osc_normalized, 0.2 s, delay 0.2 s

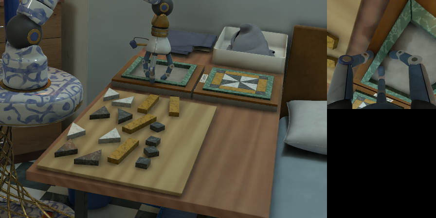R 424 263 45, -2 -9 -100, 1 100 -9, 43, tips 0 -30 147, 25 15 146, -25 15 146. Base. Camera 831 -1498 723, -19 90 -40, 97 24 7

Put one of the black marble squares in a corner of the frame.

[0.002, 0.002, 0.087, 0.059, -0.009, 0.000, 0.37, 0.000, 0.000, 0.000, 0.000, 0.000, 0.000, 0.000, 0.000, 0.000, 0.000, 0.000, 0.000]
